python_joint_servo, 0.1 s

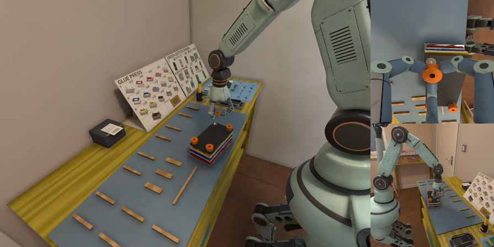R joints 17 14 116 4 41 -162, 388 -120 131, 1 0 -100, -79 61 -1, 24, tips 0 -19 132, 18 10 132, -18 10 132. Torso joints 243. Base. Camera 160 536 575, 43 -70 -58, -87 -49 -5
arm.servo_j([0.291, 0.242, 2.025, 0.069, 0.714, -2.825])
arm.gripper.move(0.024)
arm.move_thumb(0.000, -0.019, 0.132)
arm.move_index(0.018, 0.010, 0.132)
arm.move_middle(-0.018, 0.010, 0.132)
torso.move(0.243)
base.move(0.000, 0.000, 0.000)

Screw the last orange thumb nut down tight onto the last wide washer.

arm.servo_j([0.271, 0.257, 2.017, 0.073, 0.704, -2.882])
arm.gripper.move(0.009)
arm.move_thumb(0.000, -0.014, 0.129)
arm.move_index(0.010, 0.005, 0.128)
arm.move_middle(-0.011, 0.005, 0.128)
